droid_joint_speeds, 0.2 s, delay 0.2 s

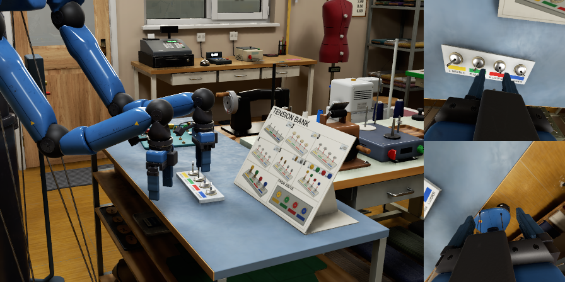R joints -9 23 91 0 -114 9, 556 -140 102, 0 0 -100, 0 -100 0, 94. L joints -9 29 78 0 -107 46, 599 130 85, 1 0 -100, 59 -81 0, 40. Torso joints 745. Base. Camera 1058 -1392 652, -26 92 -29, 96 27 1

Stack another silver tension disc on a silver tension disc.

[0.01, 0.00, -0.01, 0.01, 0.01, -0.01, 0.00, 0.38, -0.54, 0.79, -0.03, -0.12, -0.53, 0.58, 0.000, 0.000, 0.000, 0.00]
